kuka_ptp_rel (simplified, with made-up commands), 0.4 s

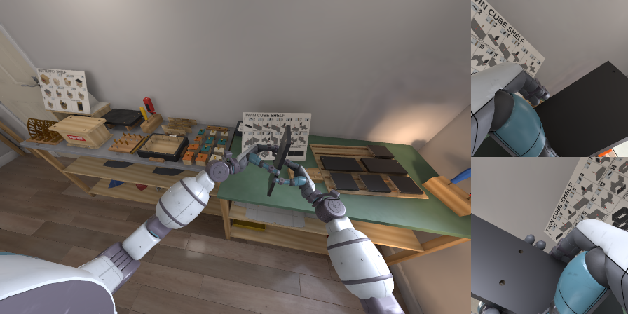R joints 11 27 -13 104 117 -30 8, 610 -93 225, 8 99 14, 100 -8 -2, 105, tips 20 -6 153, 29 121 156, 5 119 155. L joints 26 26 -31 111 71 -30 51, 613 -77 281, -7 -99 -9, -100 7 2, 119, tips 21 13 152, 30 -128 154, 6 -129 155. Torso joints 552. Base. Camera 132 13 754, 70 12 -71, 17 -99 0

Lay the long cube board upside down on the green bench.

R: GRIP(90.3)
L: PTP_REL {A1 -0.10, A2 -0.28, A3 -0.14, A4 -0.17, A5 0.37, A6 0.43, A7 -0.43}
